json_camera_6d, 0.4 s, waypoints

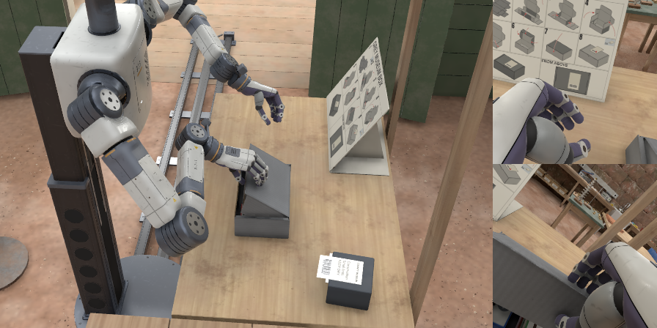R 19 41 1762, 36 72 60, 93 -22 -29, 42, tips 15 15 124, 21 72 125, 4 73 125, -12 70 122, -27 69 110. L 84 -141 1938, 27 96 7, -91 28 -32, 20, tips 15 -29 124, 21 -65 126, 4 -64 125, -13 -65 121, -27 -66 109. Base. Camera 2134, 0 -75 -66
{"right": {"position": [0.019, 0.041, 1.762], "rotation": [0.074, -0.659, 0.748, 0.932, -0.222, -0.288], "gripper": 0.042, "thumb": [0.015, 0.015, 0.124], "index": [0.021, 0.072, 0.125], "middle": [0.004, 0.073, 0.125], "ring": [-0.012, 0.070, 0.122], "little": [-0.027, 0.069, 0.110]}, "left": {"position": [0.084, -0.141, 1.938], "rotation": [0.323, -0.026, -0.946, -0.907, 0.278, -0.317], "gripper": 0.020, "thumb": [0.015, -0.029, 0.124], "index": [0.021, -0.065, 0.126], "middle": [0.004, -0.064, 0.125], "ring": [-0.013, -0.065, 0.121], "little": [-0.027, -0.066, 0.109]}, "base": [0.000, 0.000, 0.000]}

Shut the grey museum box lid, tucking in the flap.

{"right": {"position": [0.009, 0.061, 1.780], "rotation": [0.074, -0.658, 0.750, 0.834, -0.371, -0.408], "gripper": 0.041, "thumb": [0.015, 0.016, 0.124], "index": [0.021, 0.072, 0.125], "middle": [0.004, 0.072, 0.125], "ring": [-0.012, 0.070, 0.122], "little": [-0.027, 0.070, 0.110]}, "left": {"position": [0.102, -0.140, 1.936], "rotation": [0.144, 0.174, -0.974, -0.986, 0.104, -0.127], "gripper": 0.021, "thumb": [0.015, -0.029, 0.124], "index": [0.021, -0.065, 0.125], "middle": [0.004, -0.063, 0.125], "ring": [-0.013, -0.065, 0.121], "little": [-0.027, -0.066, 0.109]}, "base": [0.000, 0.000, 0.000]}
